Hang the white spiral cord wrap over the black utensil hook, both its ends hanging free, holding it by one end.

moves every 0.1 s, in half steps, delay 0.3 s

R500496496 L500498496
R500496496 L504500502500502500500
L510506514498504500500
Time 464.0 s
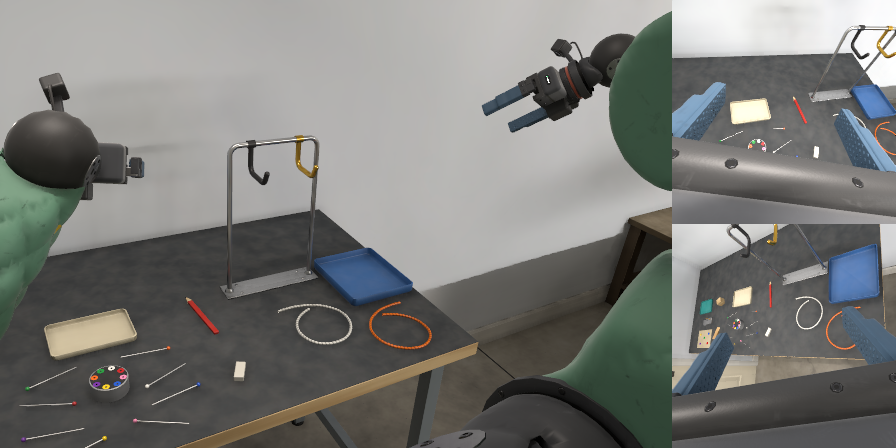C527 R584578522429561533565541564110e712629478 L424585445483543589598504517110e406643305

L521518535496508502500
L537530555494514502500
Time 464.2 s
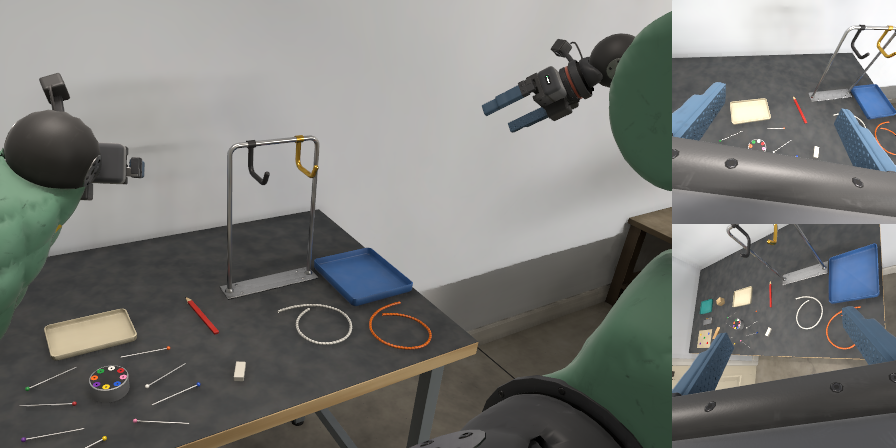C527 R584578522429561533565541564110e712629478 L425585445483543589598504517110e406643305

L546540571492518502500
L550546577490520502500
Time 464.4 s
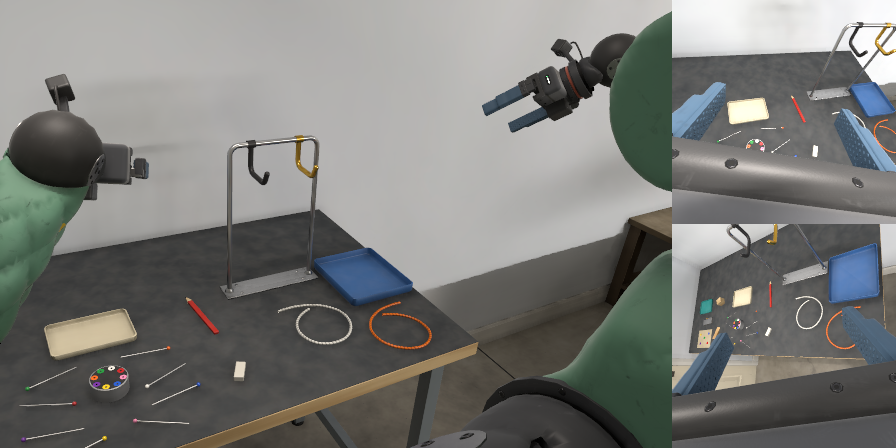C527 R584578522429561533565541564110e712629478 L426586448485544588599504515110e406644307

L552550579490520502500
L552552577490520502500
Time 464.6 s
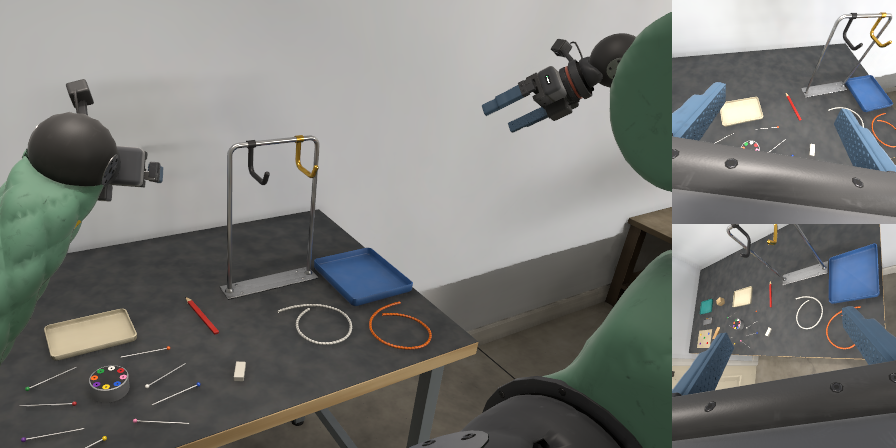C527 R583578522429561533565541564110e712629478 L431591455490547588599505509110e406645313

L550556577490522504500
L548558575490522504494
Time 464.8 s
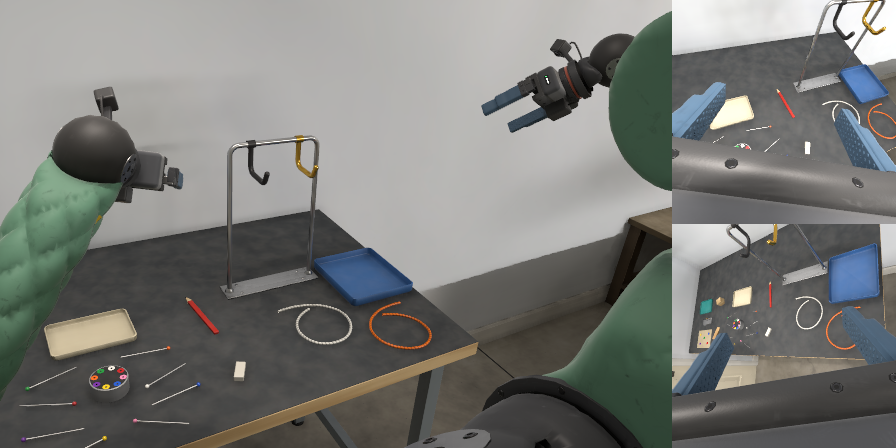C527 R583578522429562533565541564110e712629478 L436596464496550586600506501110e408647321

L548560573488520502500
L546562573488520502489
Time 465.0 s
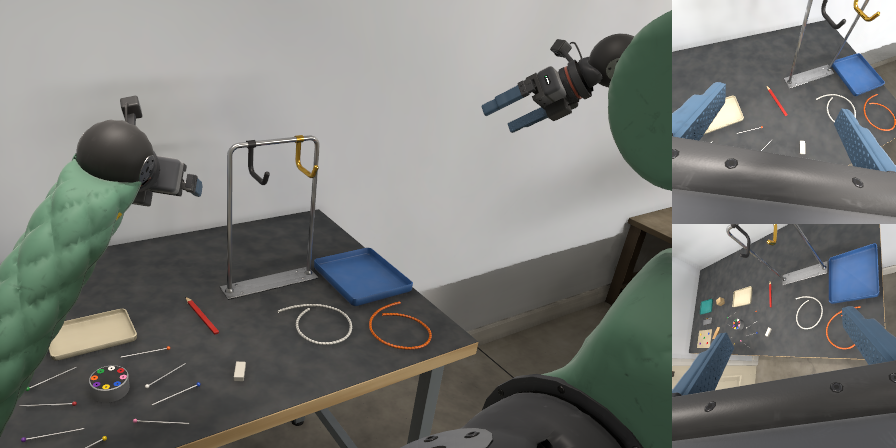C527 R583578522429562533565541564110e712629478 L441602473502553584600507493110e410648329

L546564571490522502500
L544566569490520502488
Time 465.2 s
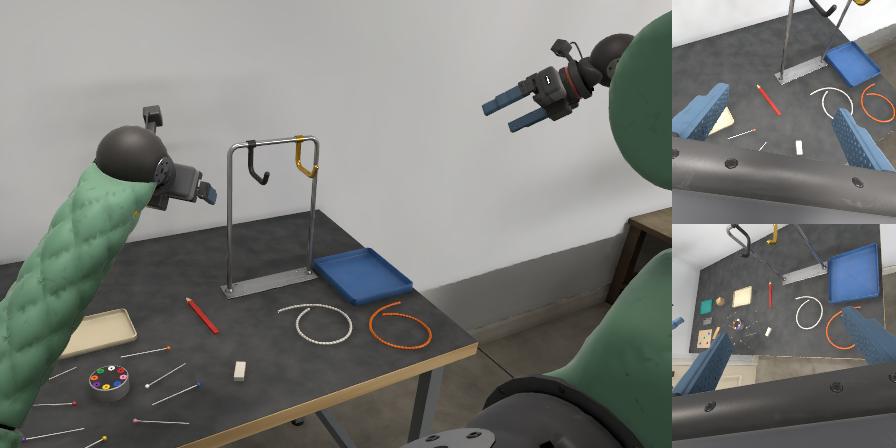C527 R584578522429562533565541564110e712629478 L447609482508557582599508485104e412650336

L544566567490520502500
L542566567490520504488
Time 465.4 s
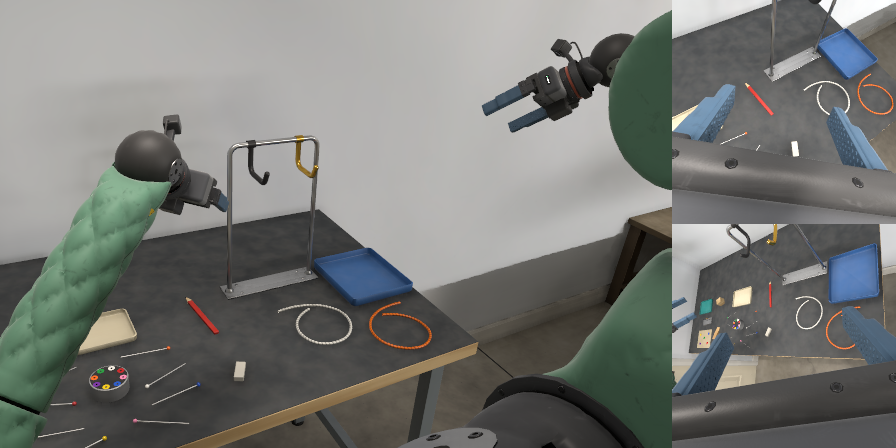C527 R584578522429562533565541564110e712629478 L452616491514561578597508477093e414651344

L540570565490520504500
L540574563490520502489e542514567
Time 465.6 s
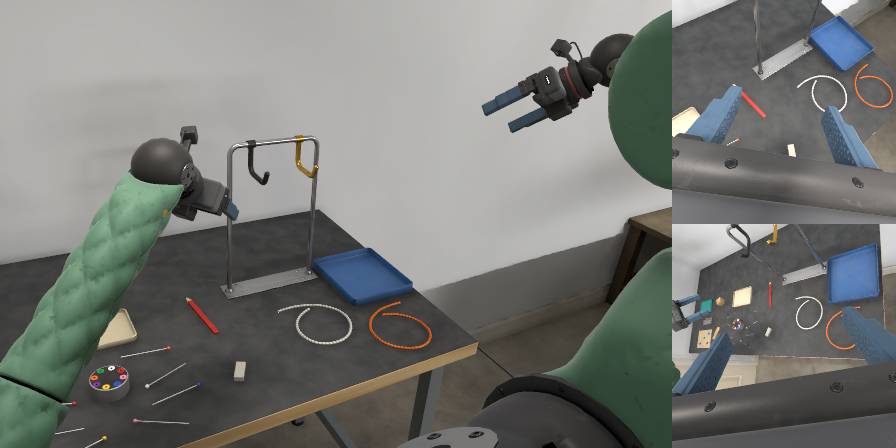C527 R584578522429562533565541564110e712629478 L457624499519564574595507469081e417652351

L542578561490522502500e546514569
L540578559490520502488e546510567
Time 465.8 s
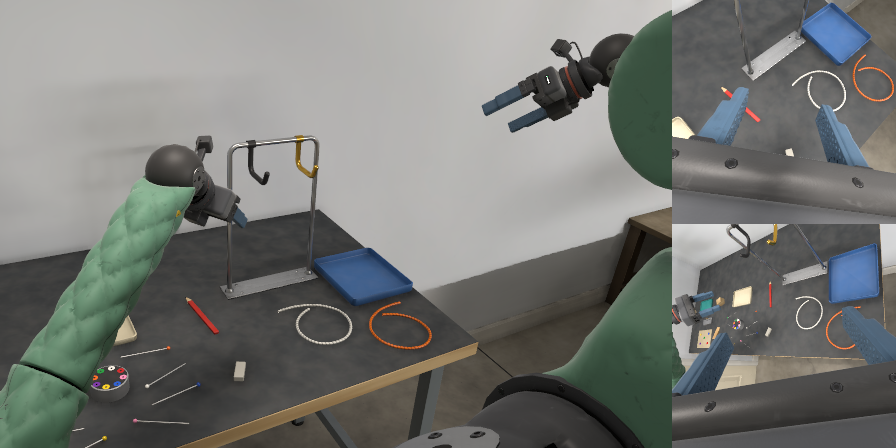C527 R584578522429561533565541564110e712629478 L461631506524567570592507462069e421653357

L538578557490520504500e546506567
L537580555490520504489
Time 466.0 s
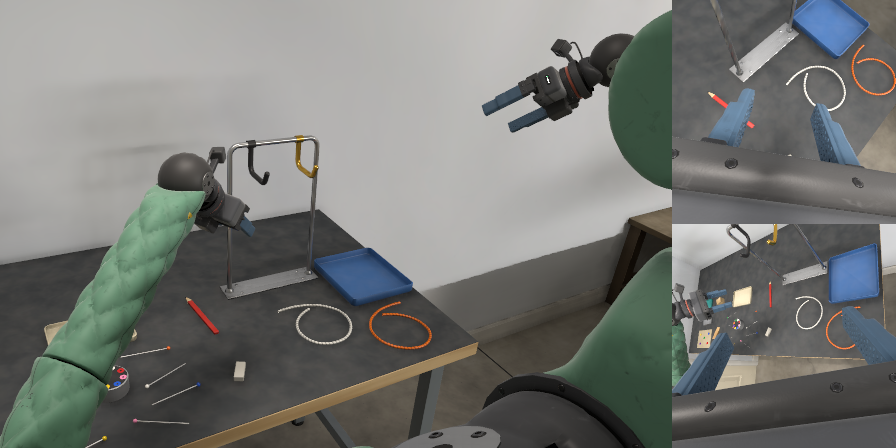C527 R584578522429561533565541564110e712629478 L466640514529570565589506454058e424654364

L537582551490520502500
L537586549492518502497
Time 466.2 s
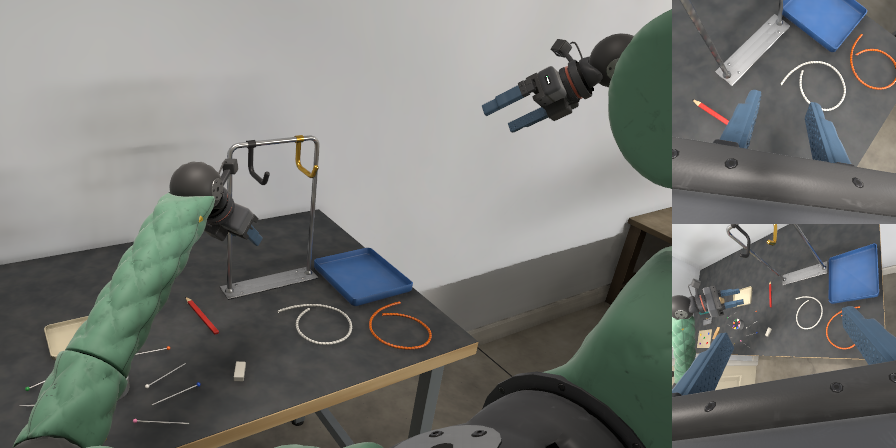C527 R584578522429562533565541564110e712628478 L470649520533573560585504447046e429655370

L535590547492516502500
L531590543492514502500
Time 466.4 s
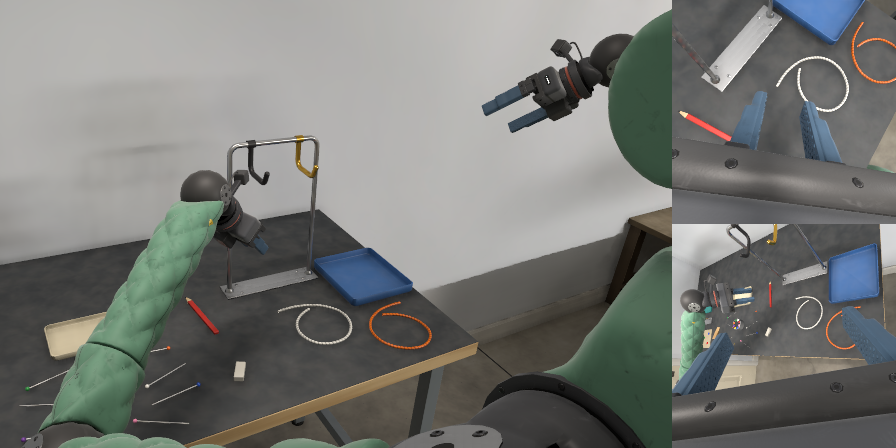C527 R584578522429561533565541564110e712628478 L474658527537576554580503441035e433656376

L529590537494510502500
L525586529498506502500
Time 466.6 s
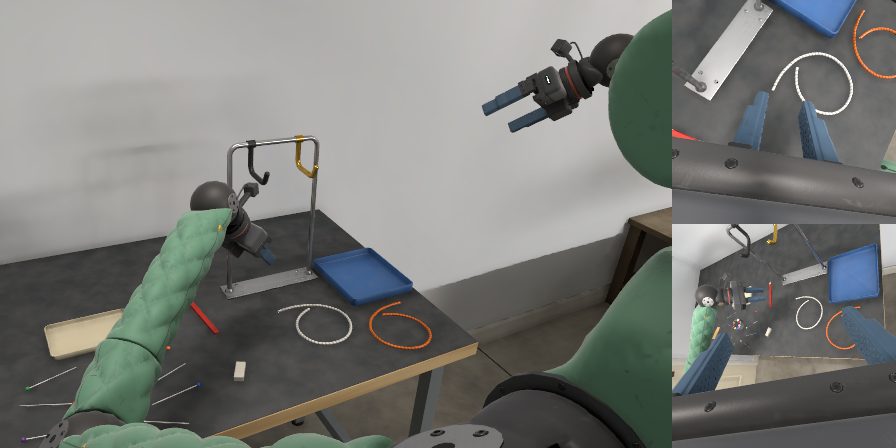C527 R584578522429561533565541564110e712628478 L478668532540578549576501435032e438656382

L519568521e547518531
L512546510e537514525
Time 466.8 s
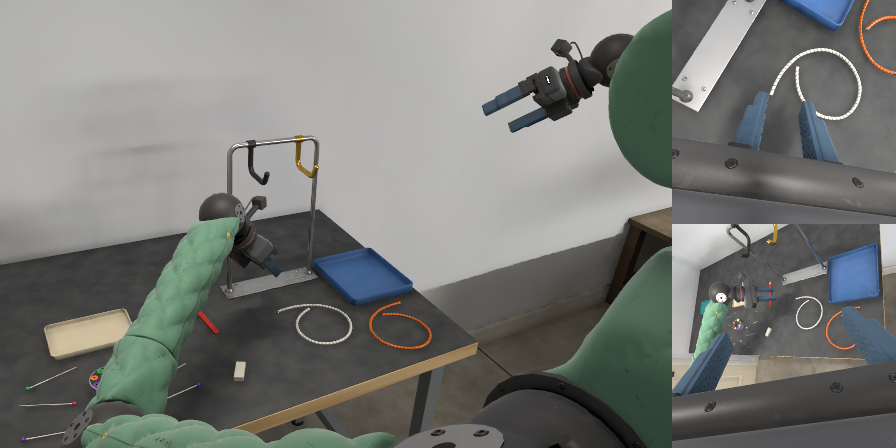C527 R584578522429561533565541564110e712628478 L481678537542579544572500431032e443657387

L506522502e524506519
Le514498516
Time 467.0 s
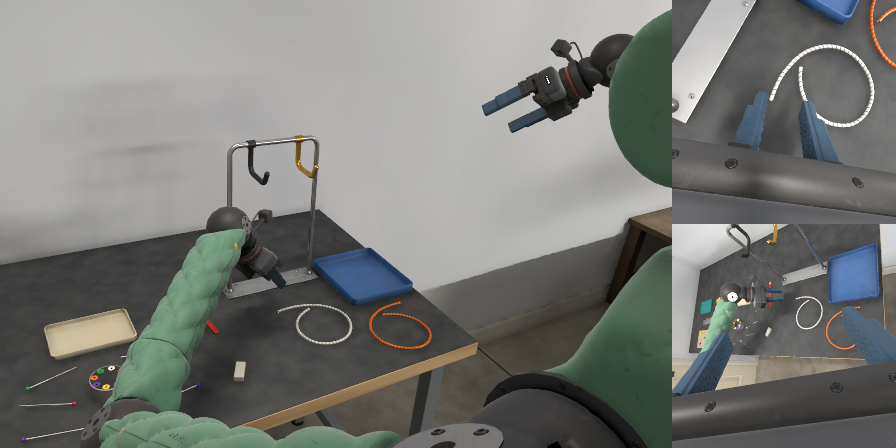C527 R584578522429561533565541564110e712628478 L484688541543580543571499430032e447658391

L500496498
hold
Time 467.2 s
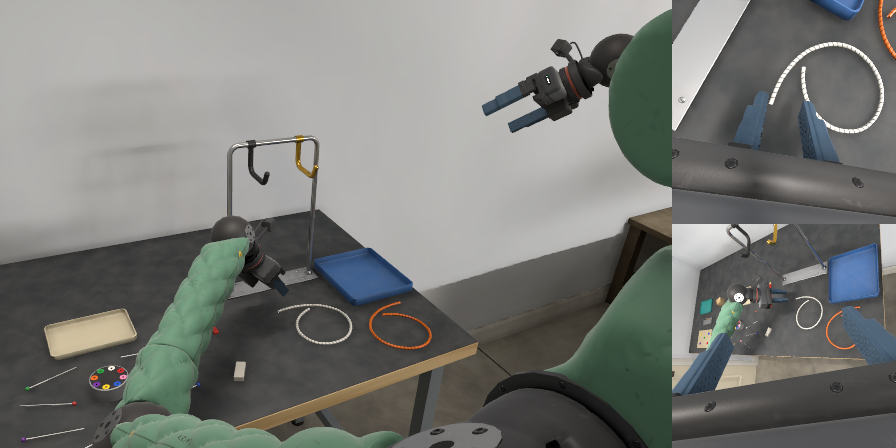C527 R584578522429561533565541564110e712628478 L485692542543580543571499430032e450661392

hold
hold
hold
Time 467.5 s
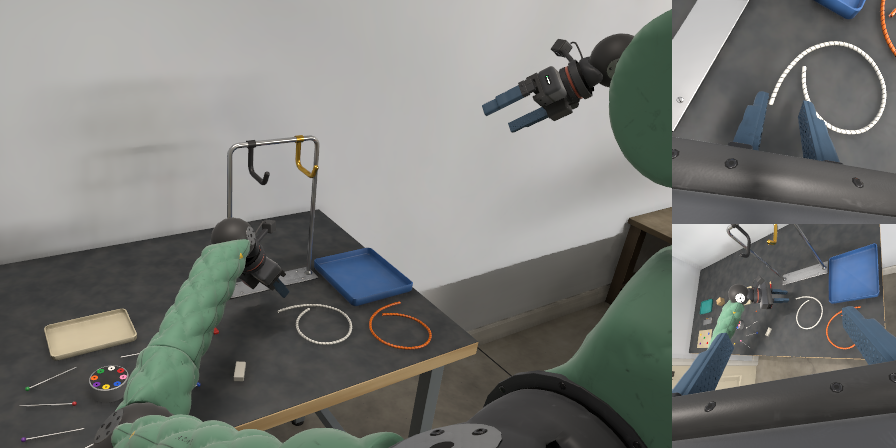C527 R584578522429561533565541564110e712628478 L485693542542580543571500430032e450661392

L498492494
hold
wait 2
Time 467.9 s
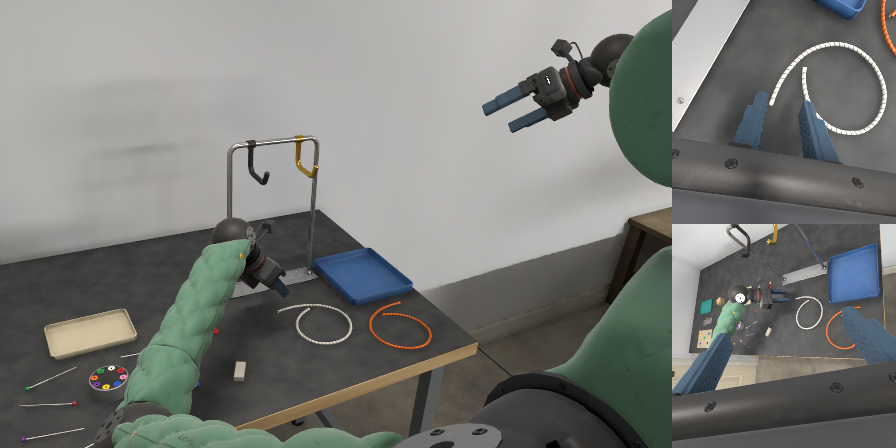C527 R584578522429561533565541564110e712628478 L485693542542580543571500430032e451661392

L504504504
L510514512
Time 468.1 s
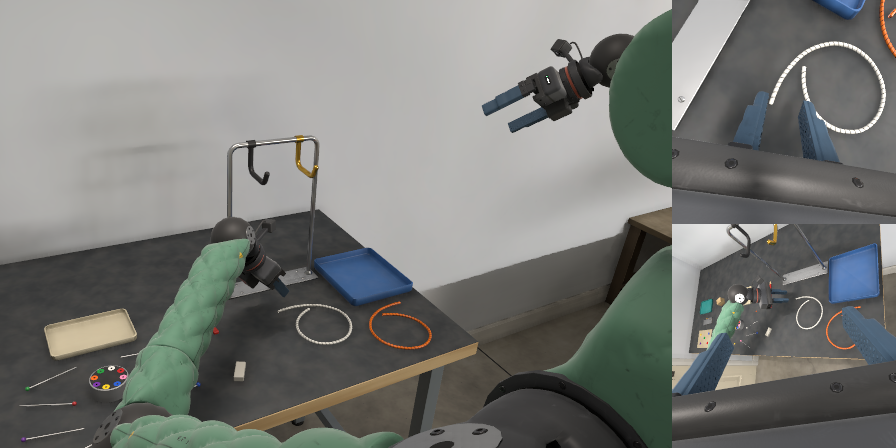C527 R584578522428561533565541564110e712628478 L485692542542580543571500430032e450661391

L515528520500502500500
L517542524
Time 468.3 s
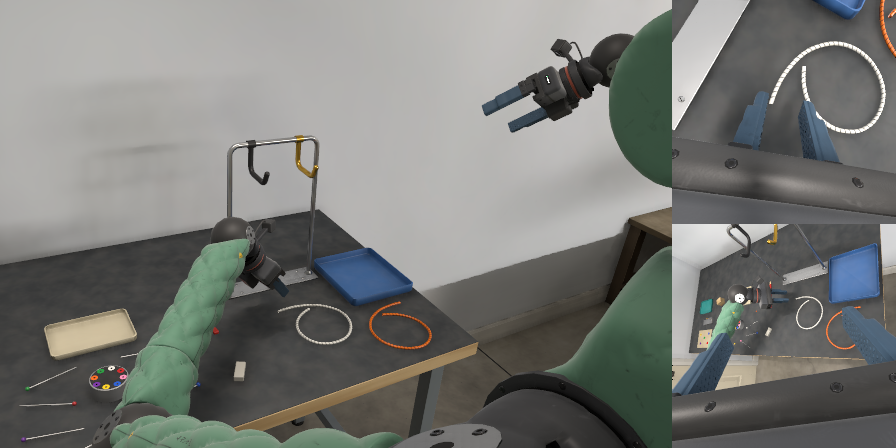C527 R584578522429561533565541564110e712628478 L485692542542580543571500430032e450661392

L519548525
L514546518
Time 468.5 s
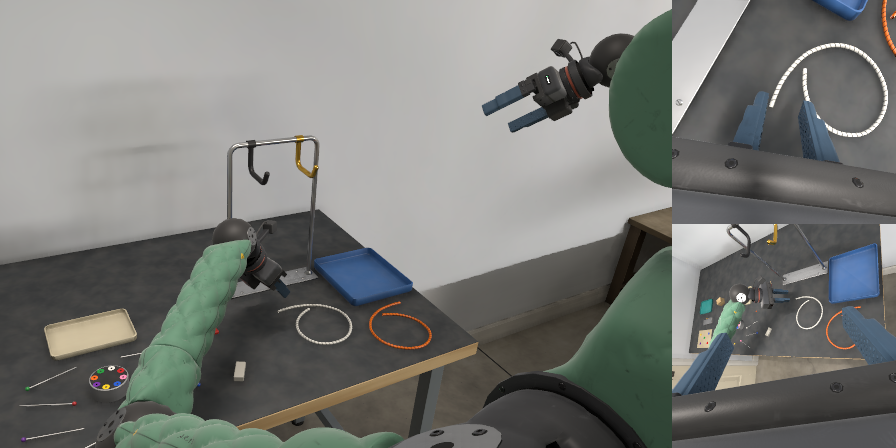C527 R584578522429561533565541564110e712628478 L486694543543580543571500430032e452661393

L508536508
L504530502
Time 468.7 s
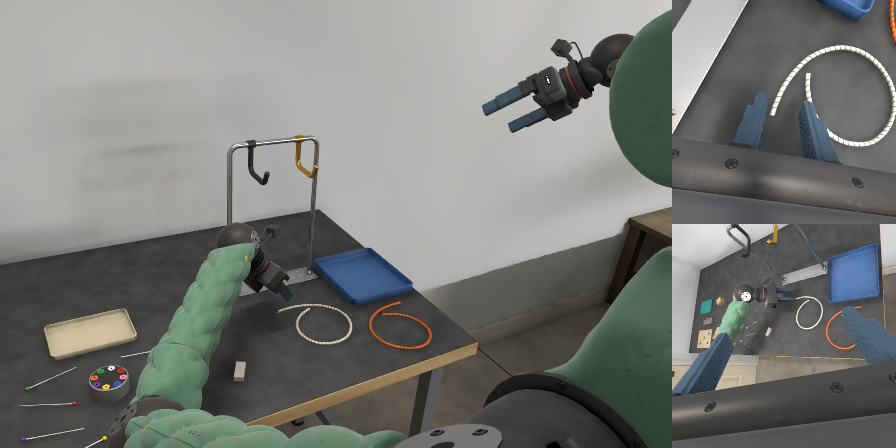C527 R584578522429561533565541564110e712628478 L488699546543580542571500429032e455661396

L502520500
L502512500
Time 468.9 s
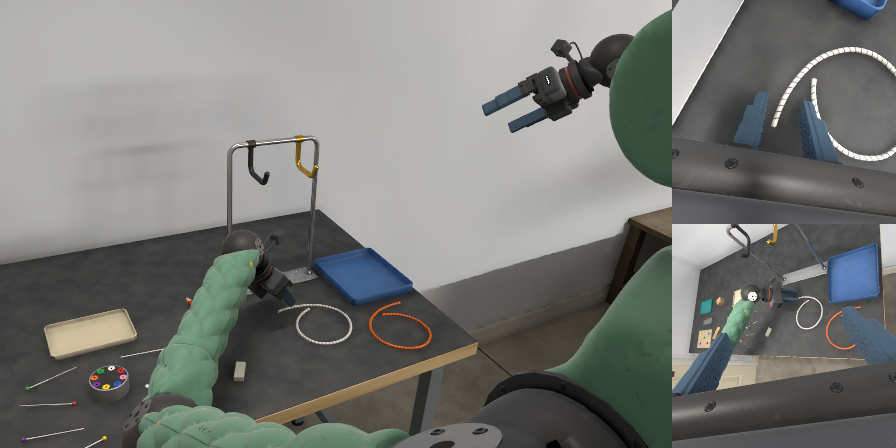C527 R584578522428561533565541564110e712628478 L490704549543580542571499429032e458662398

hold
hold
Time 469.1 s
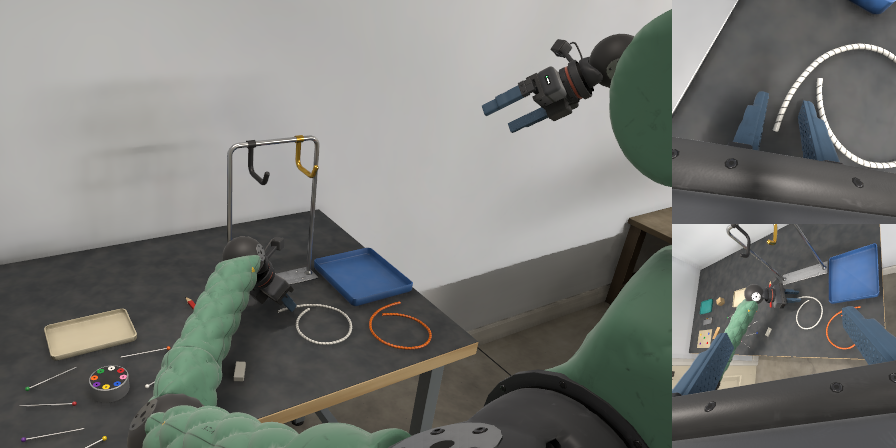C527 R584578522429561533565541564110e712628478 L490708549543580542571500429032e460662398

L500502498500502500468
hold
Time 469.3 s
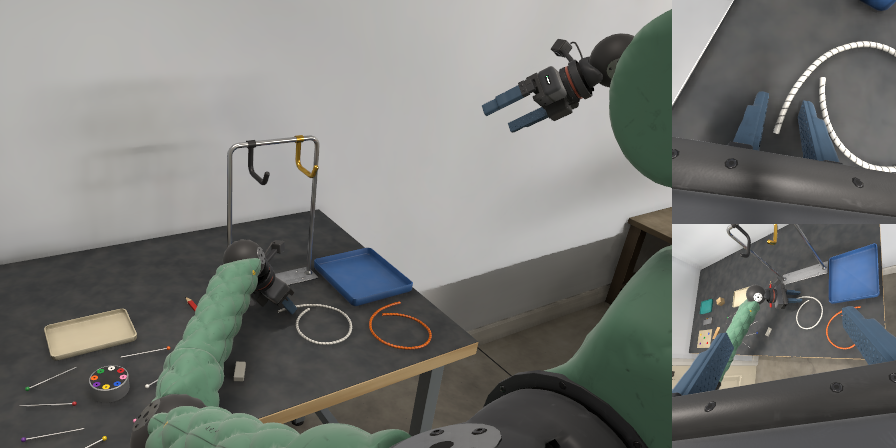C527 R584578522429561533565541564110e712628478 L490709550543580543571500429031e460663399

hold
hold
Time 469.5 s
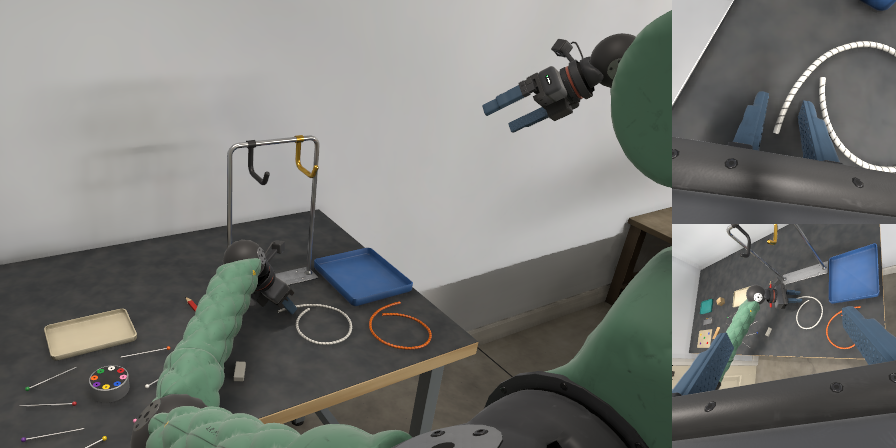C527 R584578522429561533565541564110e712628478 L490709550543580543571500429032e460663399

hold
hold
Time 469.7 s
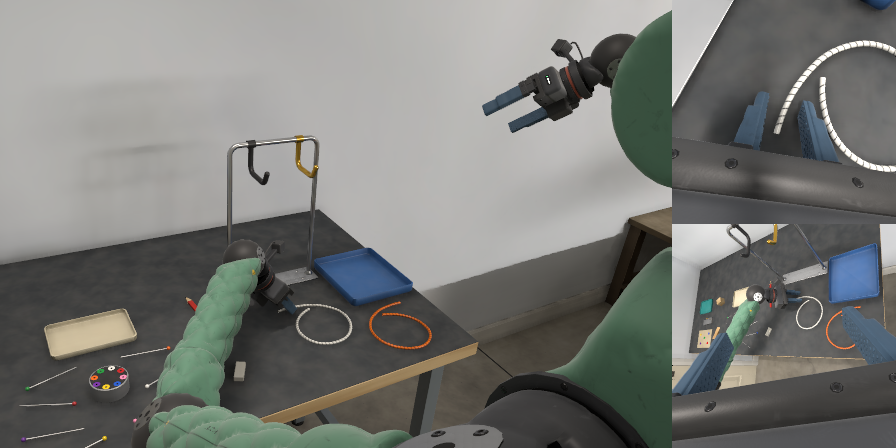C527 R584578522429561533565541564110e712628478 L490709550543580542570500429022e461662399

hold
hold
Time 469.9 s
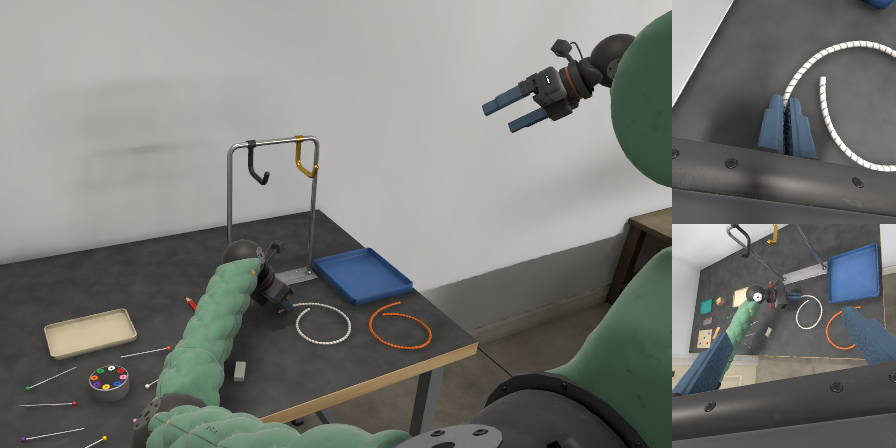C527 R584578522428561533565541564110e712628478 L490709550543580542570500429004e460662399

L504492496
L506482496
L510458494e508492512
L512438490500498500500
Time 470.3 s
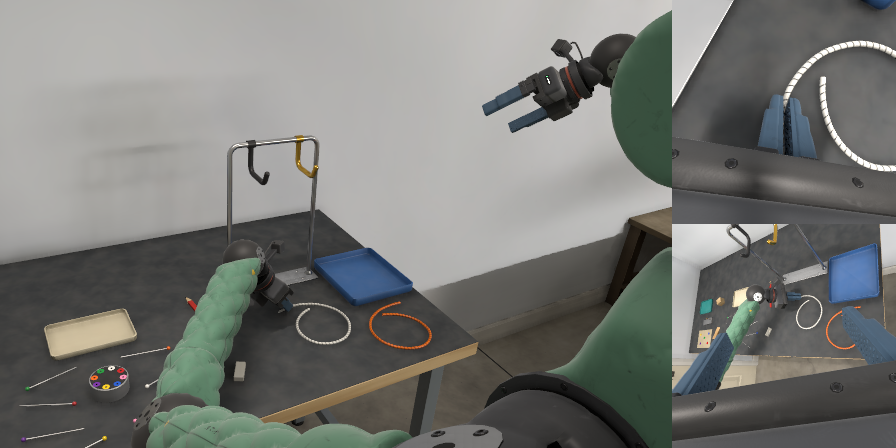C527 R584578522429561533565541564110e712628478 L490709550543580542570500429004e461662399

L520418489
L524404487500496500500
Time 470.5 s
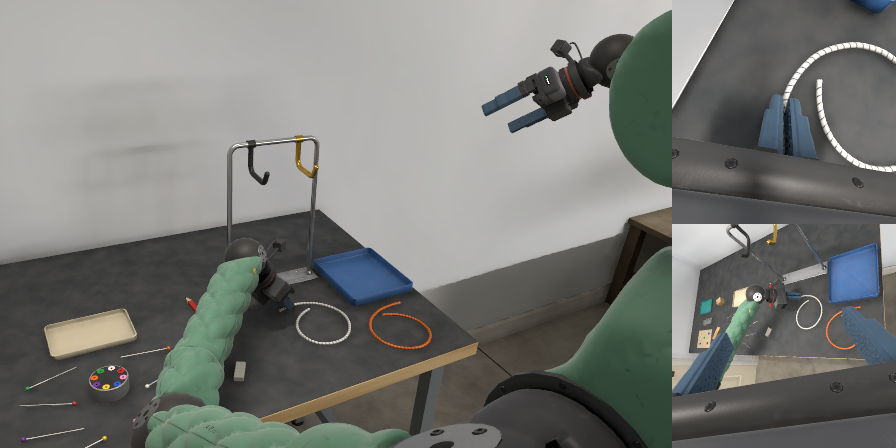C527 R584578522429561533565541564110e712628478 L491707550543580542570500429004e460662399

L526396487500494500500
L528398487500492500500e496476516
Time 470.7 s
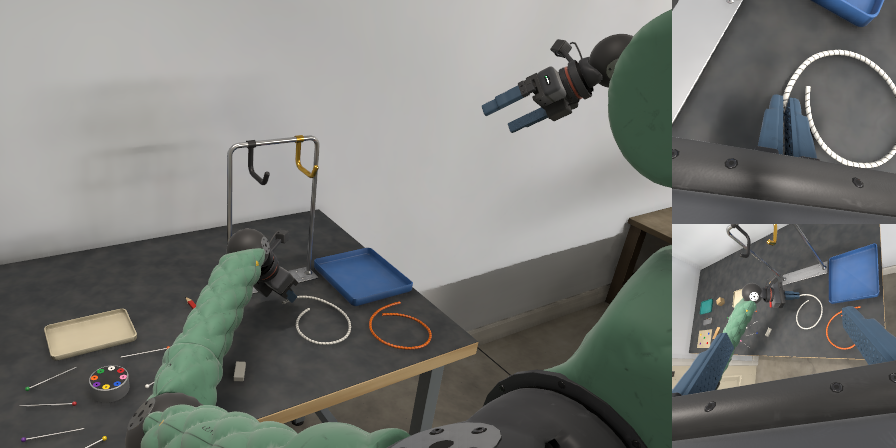C527 R584578522428561533565541564110e712628478 L493700549542580543571500429004e459662398

L530396487500490500500e500476518
L530394485500490500500
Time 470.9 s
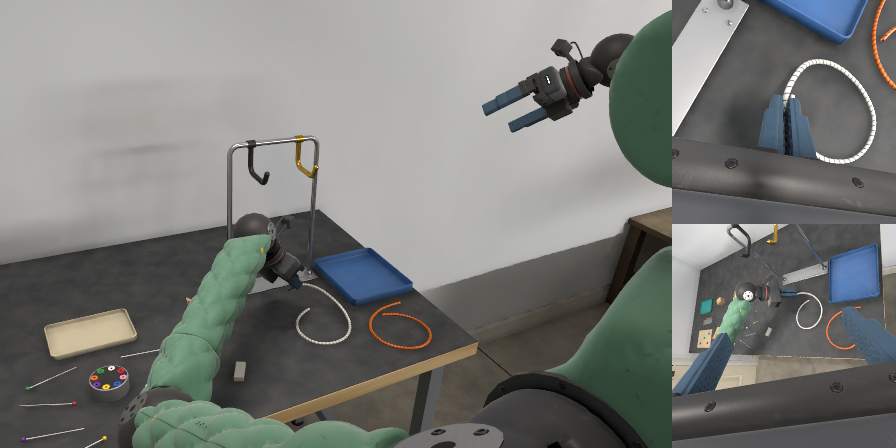C527 R584578522428561533565541564110e712628478 L495689548541580543572500431004e456659398

L526392485500488500500
L522396485500488498500
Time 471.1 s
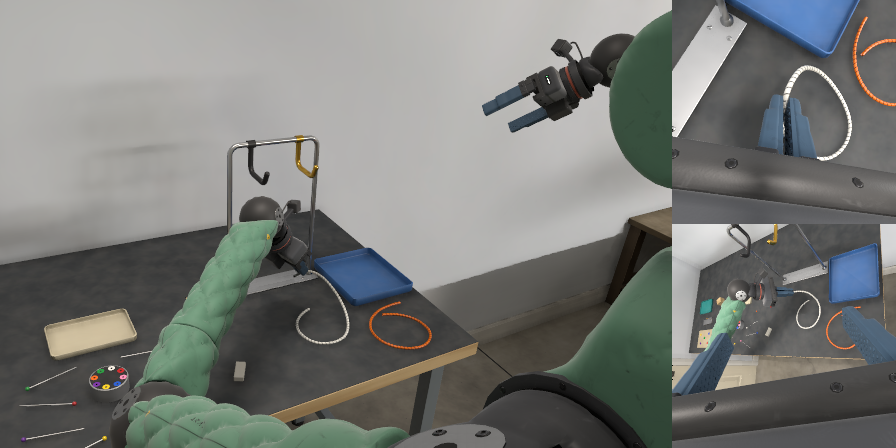C527 R584578522428561533565541564110e712628478 L499679546540580545574500433004e454657398

L520390487500488498500
L518394484500488500500e503462528
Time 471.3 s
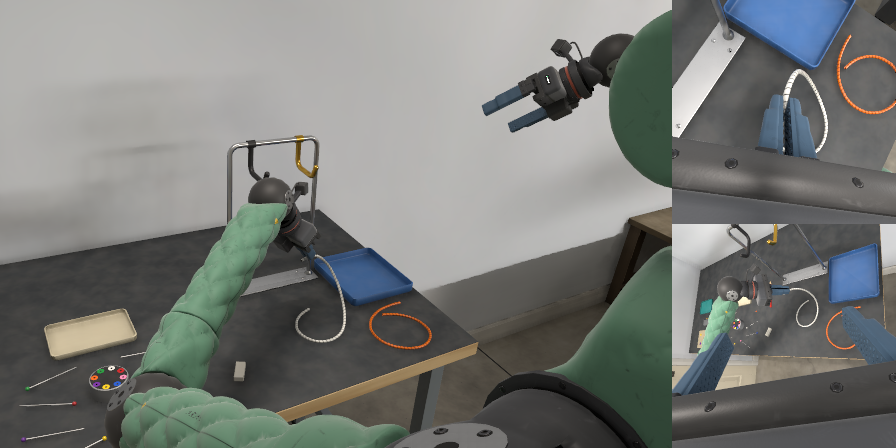C527 R584578522428561533565541564110e712628478 L502668545538580546577500436004e452654399

L516392486500488500500e505460528
L512394486500488500500e503456528
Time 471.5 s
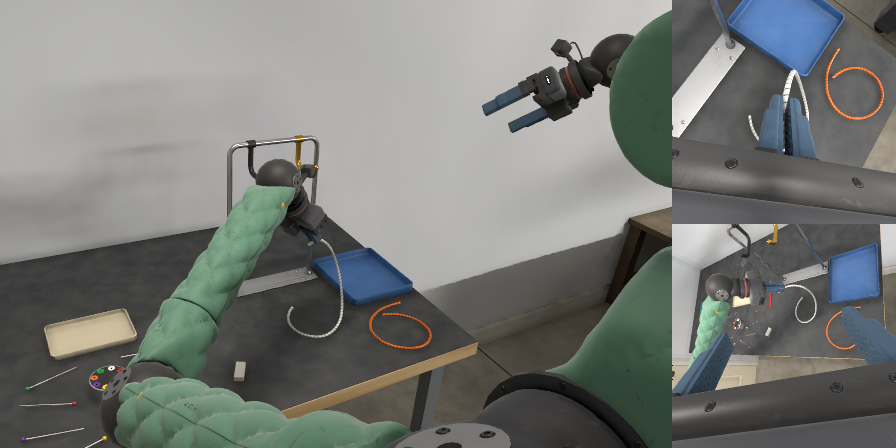C527 R584578522428561533565541564110e712628478 L504657544536580548580500440004e451651400

L506392484500488500500e501452528
L502394484500488500500e501452526
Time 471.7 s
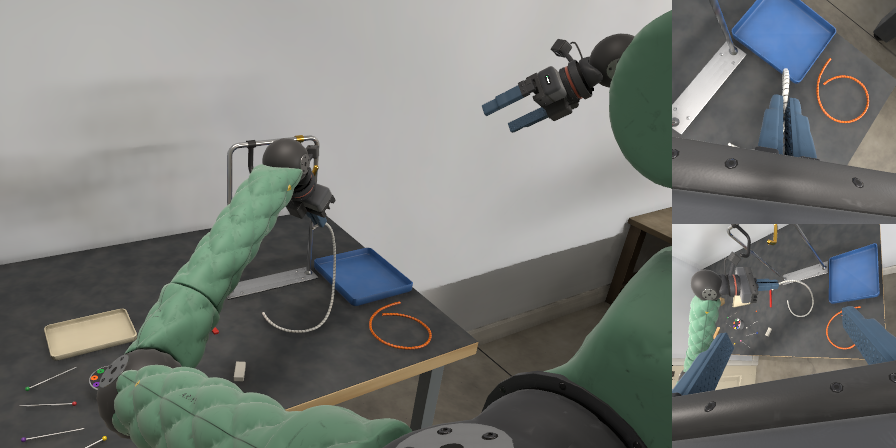C527 R584578522428561533565541564110e712628478 L506645543534580550583500444004e450647402

L496390484500488500500e499446526
L488392482500488500500e499446524
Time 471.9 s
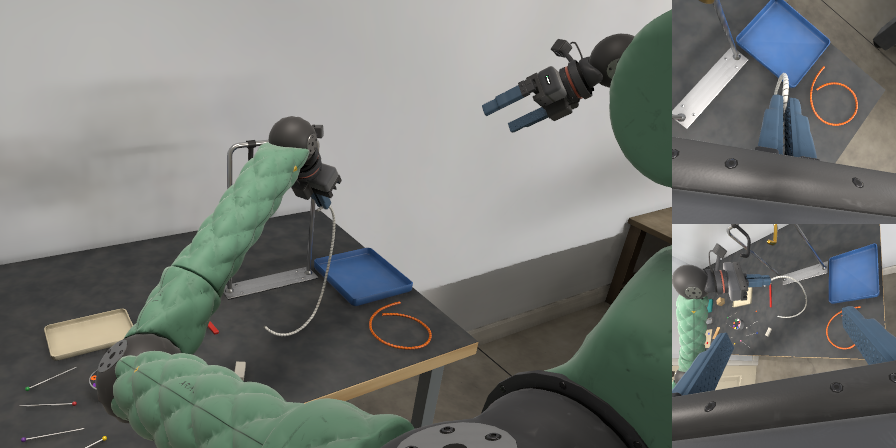C527 R584578522428561533565541564110e712628478 L507634542531580551585500448004e449642404

L480394481500488500500
L475396479500488500500
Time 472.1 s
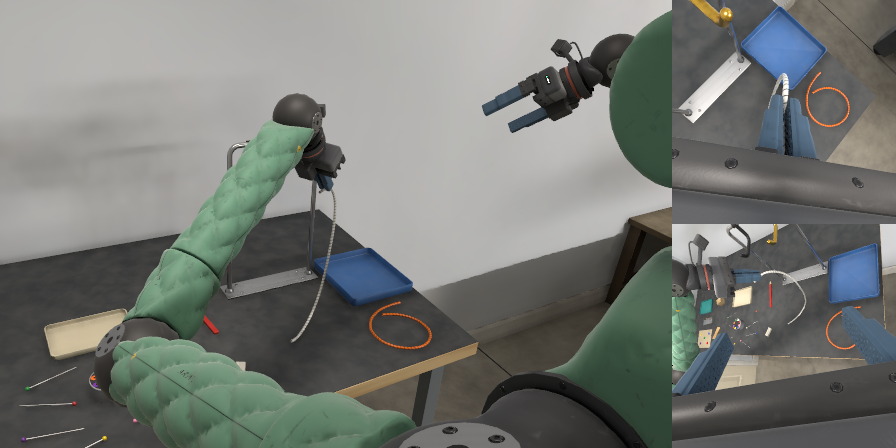C527 R584578522428561533565541564110e712628478 L507623540529580553588500452004e448637406

L465402477500488500500
L453406475500488500500
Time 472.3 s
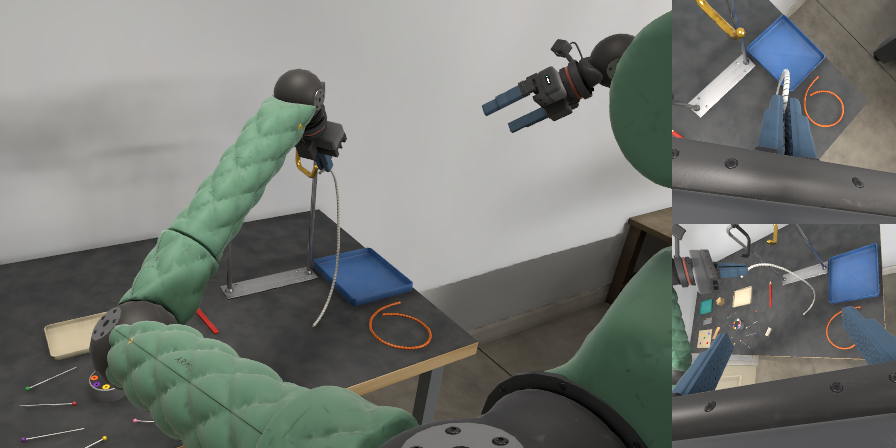C527 R584578522428561533565541564110e712628478 L506611538526580554590500456004e447631408

L445418475500490500500
L447434475500494500500e488470498
